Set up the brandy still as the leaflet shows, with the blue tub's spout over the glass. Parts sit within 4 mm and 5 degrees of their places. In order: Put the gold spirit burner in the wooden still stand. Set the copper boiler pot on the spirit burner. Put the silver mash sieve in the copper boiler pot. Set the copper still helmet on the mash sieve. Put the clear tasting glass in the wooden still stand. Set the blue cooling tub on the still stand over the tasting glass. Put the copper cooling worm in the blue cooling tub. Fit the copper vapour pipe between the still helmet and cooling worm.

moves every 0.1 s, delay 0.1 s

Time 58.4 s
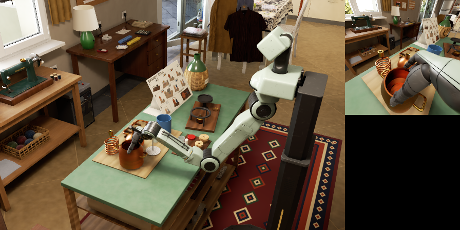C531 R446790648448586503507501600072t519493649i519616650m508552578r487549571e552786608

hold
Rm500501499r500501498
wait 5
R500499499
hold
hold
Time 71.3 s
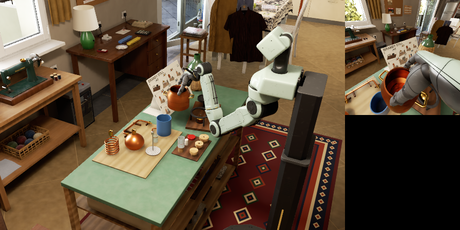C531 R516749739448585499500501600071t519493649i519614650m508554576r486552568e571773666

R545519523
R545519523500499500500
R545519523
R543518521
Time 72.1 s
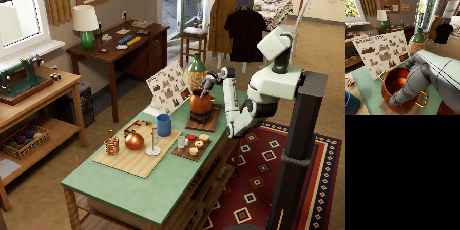C531 R551764757448585498498502600071t520493649i519614650m508554576r486552568e595778668

R502499500
hold
Rt502538502
hold
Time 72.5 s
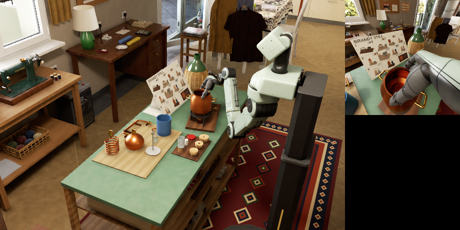C531 R552764757448585498498501600071t520493649i519614650m508554576r486552568e596778668

hold
hold
hold
R500498498500499500500
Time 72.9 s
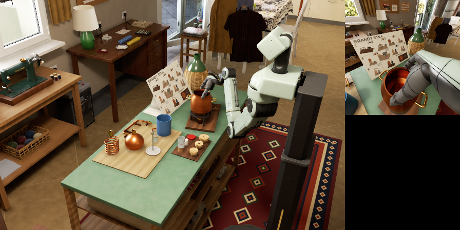C531 R552764757448585498498501600071t519494649i519614650m508554576r486552568e596778668

hold
hold
hold
R501504499500501500500
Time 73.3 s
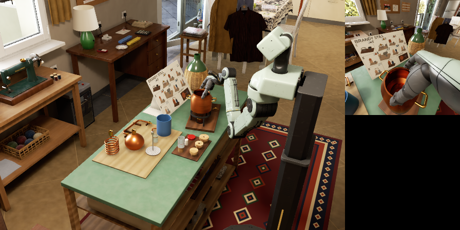C531 R552764757448585497497501600071t519494649i519614650m508554576r486552568e596778668

R502509499
R502510499500501500500
R502508499
R501507499
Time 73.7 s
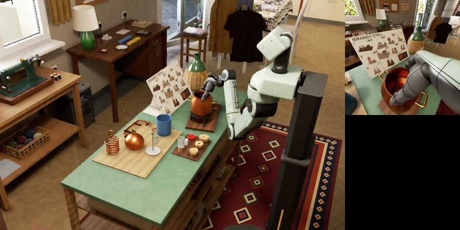C531 R552768757448585498499501600071t519494649i519614650m508554576r486552568e596780666

R501507500
R501506500
R501506499
R500503499
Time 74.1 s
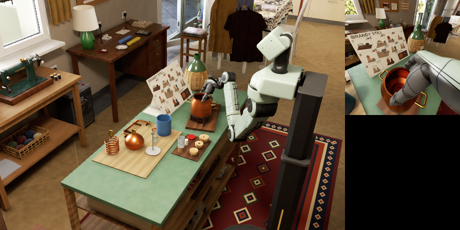C531 R552771757448585498499502600071t519494649i519614650m508554576r486552568e597782664

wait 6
R500501500t501519503i501482502
Rt499500500i500499500
R500501499t500499500i500501500
hold
Ri500500501
Rt501500500
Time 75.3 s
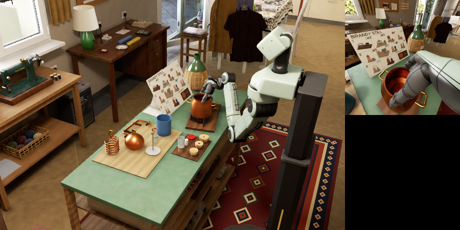C531 R552772757448585498499501600075t519491649i519617650m508554576r486552568e597782663

Rt500496499i500504500m500500501r500500501
Rt500495499i501508498m500499506r500498505
Rt500496499i501509497m500499507r500497508
Rt500499500i500504499m500500507r500497508
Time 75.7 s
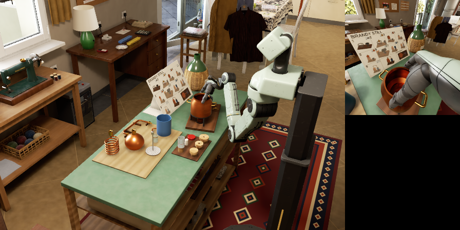C531 R552772757448585498499501600081t519488648i519622649m508553577r486551569e597782663

Ri500502499m500500507r500499506
Rm500500507r500500504
Rr500500503
hold
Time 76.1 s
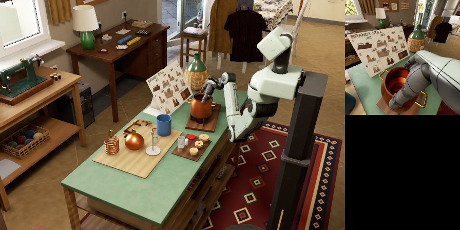C531 R552772757448585498499501600083t519487647i520625648m508553587r486549578e597782663

hold
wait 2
R500501501
hold
hold
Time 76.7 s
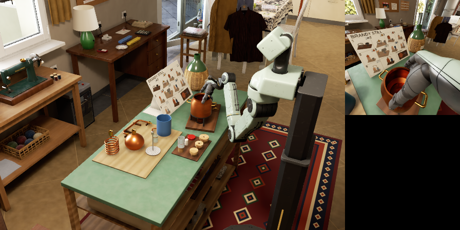C531 R552772757448585498499501600083t519487647i520625648m508553589r487549579e597782663

hold
R500501500
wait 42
R501499500t500503501i500498501
R507490500t500508501i500489502
R513480500t500511501i500486502
R515472497500500501500t500512500i500485501
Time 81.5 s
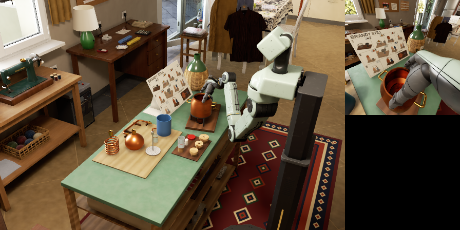C531 R554770757448585498499501600079t519490648i520622649m508553589r487549579e597781664

R512471492t500511500i500489500
R497481481500499501500t500511500i500489500
R479495469500499502500t500511500i500489500
R468505462500499503500t500511500i500496500
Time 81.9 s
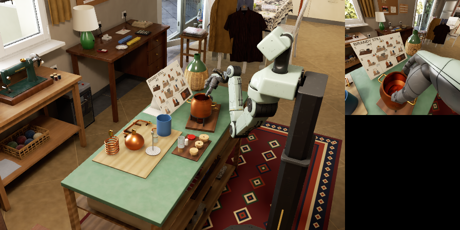C531 R557759753447585499499501600055t520505649i520605650m508553589r487549579e598779668

R466509461500499504500t500504500i500496500
R466511462499499504500t500503500i500497500
R466511463499499503500t500499500i500499500
R466511463500498503500t500509499i500492499m500500499r500500499
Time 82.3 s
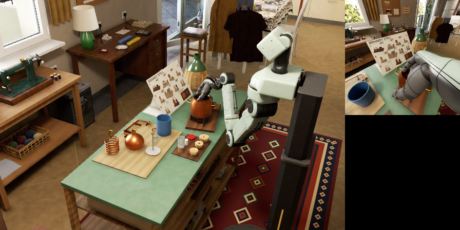C531 R542761736442582499498500600043t520513649i520598650m508553589r487549579e593786656

R465511462500498504500t500501500i500499500m499500500r500500501
R465510462499499504500t500502500i500498500
R466510463499499503500i500503500m500500501r500500501
R466511463500499503500
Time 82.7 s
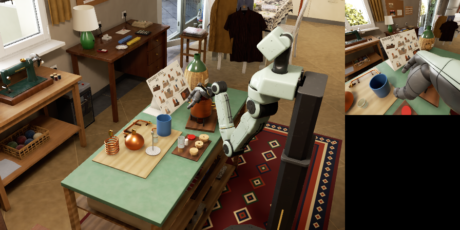C531 R527765719438579498497500600038t520516649i520594650m508553589r487548580e588792643

R466511463500499503500
R466510462500499504500
R466510462500498504500
R467511463500498504500
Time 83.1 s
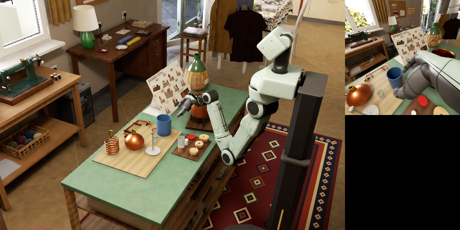C531 R511769702435576497496500600039t520516649i520596650m508553590r487549580e586796630

R467511463499499503500
R467510463499499503500
R468510465500499504500
R474509472500499503500
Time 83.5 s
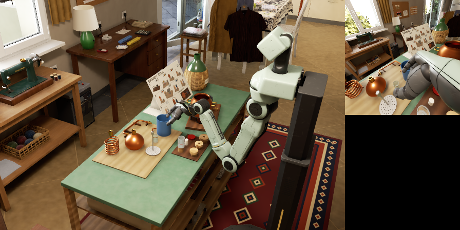C531 R494774684431572496494500600039t520516649i520596650m508553590r487549580e586799618

R482507480500499502500
R491503490
hold
R500501500
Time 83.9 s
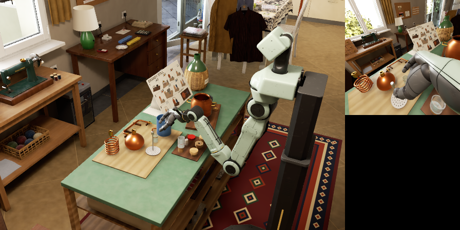C531 R487776676429571496493499600039t520516649i520596650m508553590r487549580e586799616

hold
hold
hold
hold
R492509500499500500500t500504500i500497500
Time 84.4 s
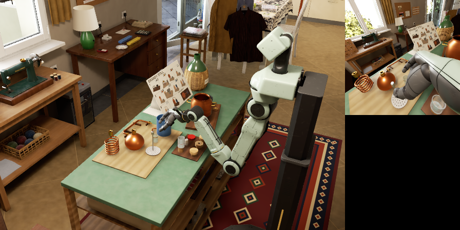C531 R487776676429570496493499600039t520516649i520596650m508553590r487549580e586799616

R483518499t500507500i500493500
R479521498t500510500i500490500
R480520498t500502500i500498500
R485517499t501512498i502489498m500500497r500500497
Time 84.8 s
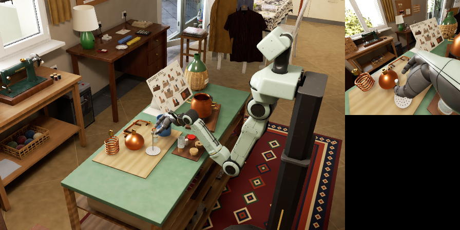C531 R479784676429571495493500600027t520524649i520588650m508553590r487549580e585799615

R489513499t500499500i500499500m499500500r500500499
R494507500t500503500i500497500
Rt500501500i499500500m500500501r500500501
Rt501516497i501486497m500500498r500500498
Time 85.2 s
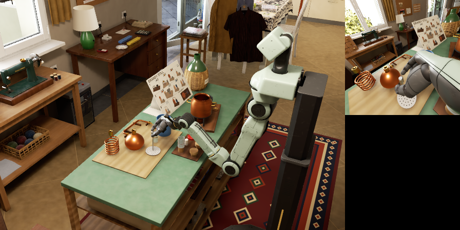C531 R476787676429570495493500600023t520527648i520585649m507553589r487549579e584799615

Rt500501500i500499500m500500501r500500501
Rt500505499i500496500m500499500r500499500
Rt499493502i499506502m500500502r500500502
Ri499503501
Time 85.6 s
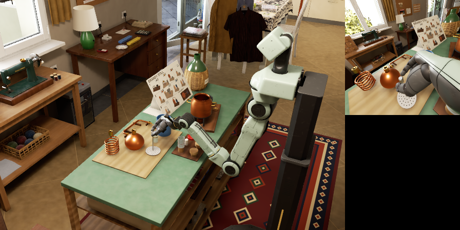C531 R476787676429570495493500600017t520531648i520582650m508552590r487548580e584799615

hold
Rt500498500
hold
Rt500503500i500499500
Rt500505500i500496500
hold
Rt500504500i500496500
Rt500504500i501496500
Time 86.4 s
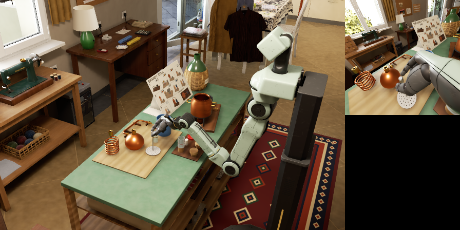C531 R476787676429570495493500600014t520534649i520580650m508552590r487549580e584799615

Ri501496500
Rt500504500i501496500
Rt500504500i500496500
Rt500504500i500496500
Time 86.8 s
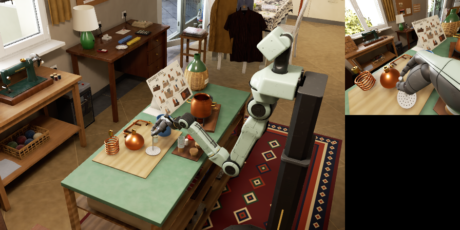C531 R476787676429570495493500600008t520537649i521576650m508552590r487549580e584799615

Rt500504500i500496500
Rt499504500i500496500
Rt499500500i500499500
Rt500504498i500495498m500500499r500500499
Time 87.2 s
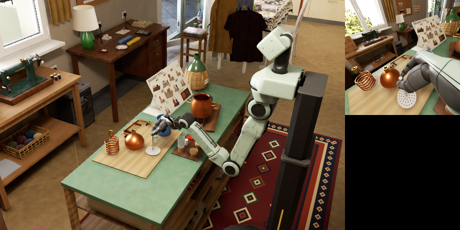C531 R476787676429570495493500600003t519540649i521573651m508552590r487549580e584799615

Rt501509497i501491497m500500496r500500496
Rt502513496i502488496
Rm500500496r500500496
Rm500500496r500500497
Rm500500496r500500497
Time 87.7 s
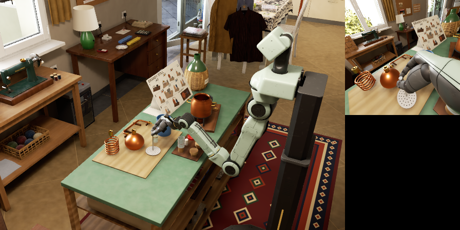C531 R476787676429570495493500600001t520541648i521571650m508553586r487549575e584799615

Rm500500496r500500497
R500499500m500500496r500501497
R502490499
R504479498m500500496r500501497
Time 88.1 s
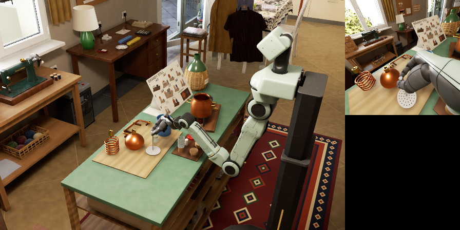C531 R476786676429570495493500600002t520541648i521571650m508553580r487549572e584799615

R508471499
R512467502m500501497r500501497
R517467513500502500500
R522470525500503500500
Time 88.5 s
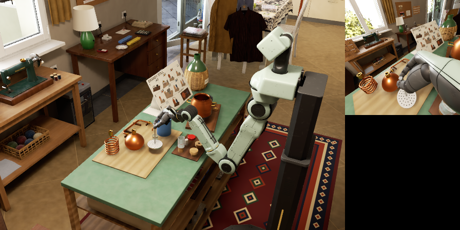C531 R480773676429570495494500600002t520541648i521571650m508553577r486550569e580797618

R525471532499504500500m500500499r500501499
R527472536499505499500
R528472538500505499500
R527473538500505500500
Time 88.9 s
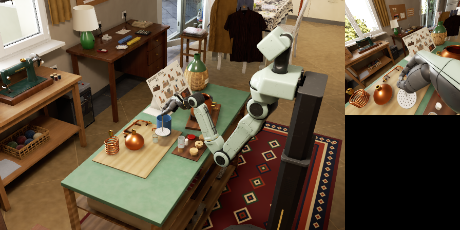C531 R491760691429570500500501600002t520541648i521571650m508554576r486551567e574794628

R527474537500505500500
R528474537501505499500
R530475538501505499500
R530476537500506500500
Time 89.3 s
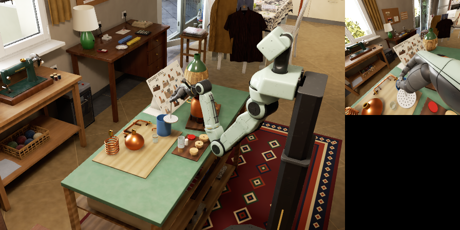C531 R504747708429570505508500600002t520541648i521571650m508554576r486551567e572788642

R531478537500506500500
R532479538500505500500
R533481538500505500500
R534483537500506500500
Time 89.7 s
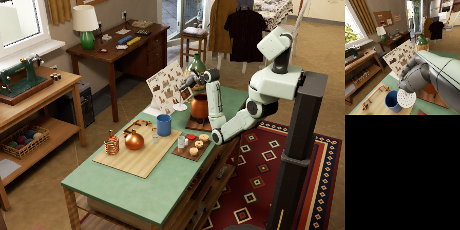C531 R518737725430570510516501599002t520541648i521571650m508554576r486551567e574780657

R536485537501506500500
R537489536501505499500
R537494534500505500500
R537498532500506500500
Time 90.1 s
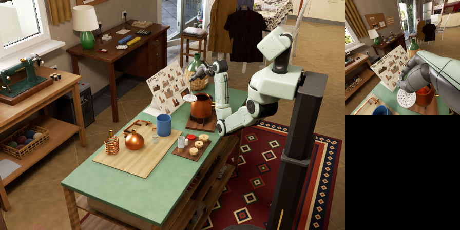C531 R535731742431571516523501597002t520541648i521571650m508554576r486551567e581774669

R533502527501505500500
R528504521501504500500
R521505515
R515504511500502500500
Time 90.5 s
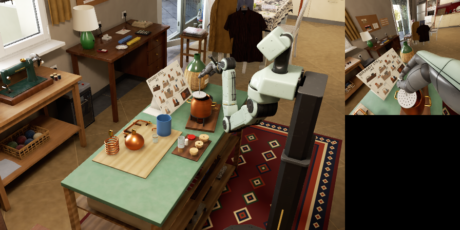C531 R549732753432571520529501596002t520541648i521571650m508554576r486551567e590772674

R510503507500502500500
R505502503
R502502501
hold
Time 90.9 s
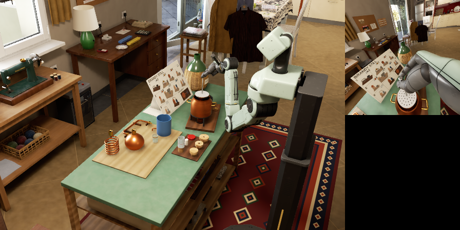C531 R553733756432571521531501595002t520541648i521571650m508554576r486551567e592772674

hold
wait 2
R500506500
R500512500
R500514500
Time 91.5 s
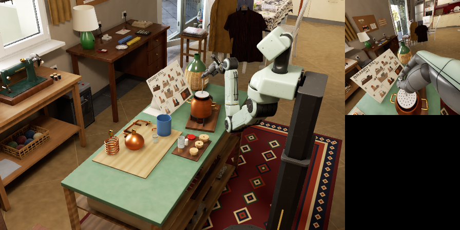C531 R553734756433571521531501595002t520541648i521571650m508554576r486551567e593773674

R500513500
R500515499
R500518500
R500525500
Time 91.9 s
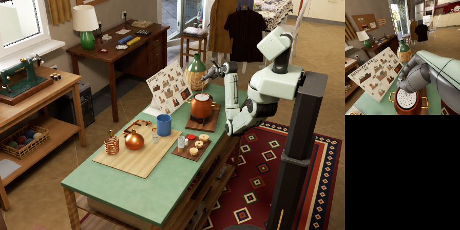C531 R553740756432571521531501595002t520541648i521571650m508554576r486551567e593777670

R500530500
R500533499
R500533499
R500531500
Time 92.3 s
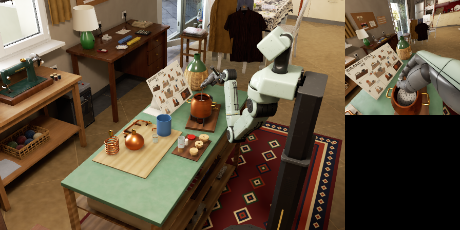C531 R553754756432571521531501595002t520541648i521571650m508554576r486551567e595785659

R500529500
R500522500
R500515500
R500511499
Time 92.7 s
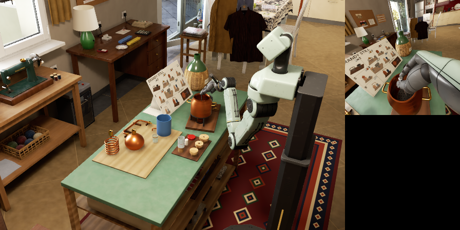C531 R553765756432571521531501595002t520541648i521571650m508554576r486551567e596788654

R500509499
R500506500
hold
hold
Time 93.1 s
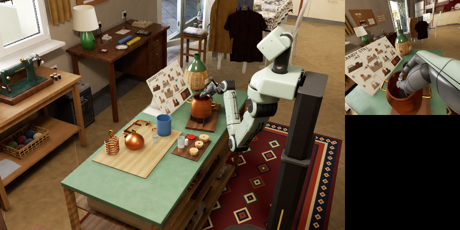C531 R552768756432570522531501595002t520541648i521571650m508554576r486551567e597789651

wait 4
Rt501506498i501495498
Rt499500500i500499500
Rt500499500i500501500
Rt500499500
Rt500499500i500501500
Rt500499500i500501500
Rt500495500i499505500m500500501r500500501
Rt500491500i499508500m500500502r500498506
Rm500499509r500497508
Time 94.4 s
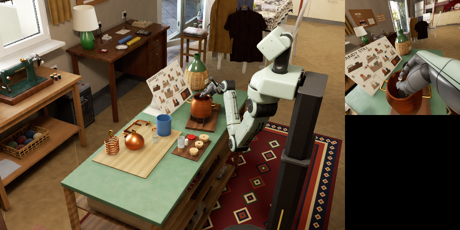C531 R553768756432571521531501595009t520537649i521575650m508554576r486551568e597789651

Rt500495500m500499506r500497508
Rm500497506r500499506
Rm500500506r500500504
Rm500500506r500500503
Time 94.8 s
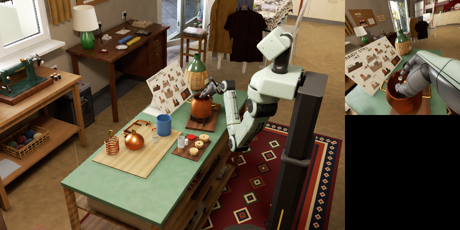C531 R553768756432571521531501595017t520530648i521581650m508551584r487548577e597789651

Ri499500500r500500502
Rm500501502
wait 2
R509492497t500497500i500504500
R516482493t500494500i499507500
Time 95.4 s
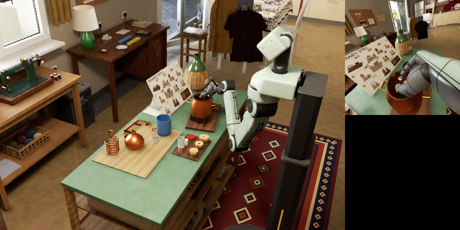C531 R553768756432571521531501595018t519530648i520582650m508552589r487548580e597789651

R514476488
R506476484500499501500
R484484480500497502500i500501500
R463494477500496502500
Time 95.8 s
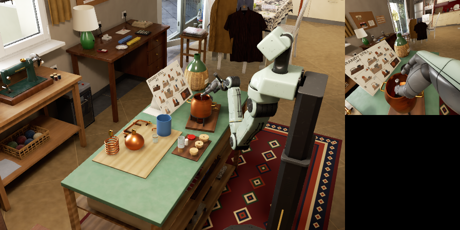C531 R558758751432570522531501595027t519525648i519588650m508553589r487548580e598788654

R454499477500497502500
R453500477501497503500
R454503477501497503500
R455506477500497503500
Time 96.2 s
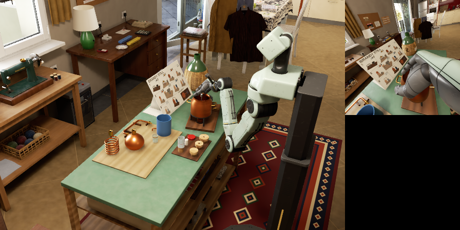C531 R539756741428567519526501596027t519524648i520588650m508553589r487548580e591790650

R455509476500496503500
R456512475501496503500
R458516475501497503500
R459519475500497503500
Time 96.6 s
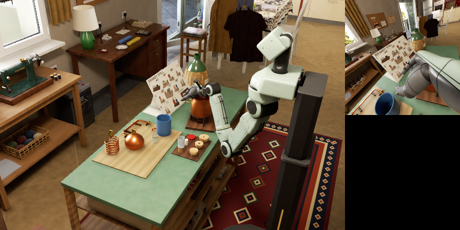C531 R519760730425564516521501598027t519524648i520588650m508553589r487548580e585792642

R460522475500497503500
R461524475501497503500
R462523474501496503500
R462523473500496503500
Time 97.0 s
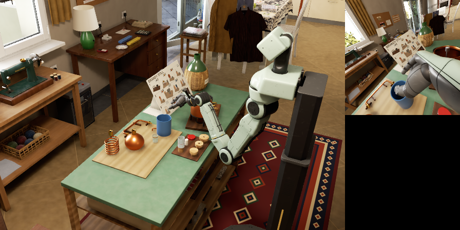C531 R498770718422561513516501599027t519524648i520588650m508553589r487548580e583796629

R462522473500497503500
R462521472501497503500
R462519470501497503500
R463518469500497503500
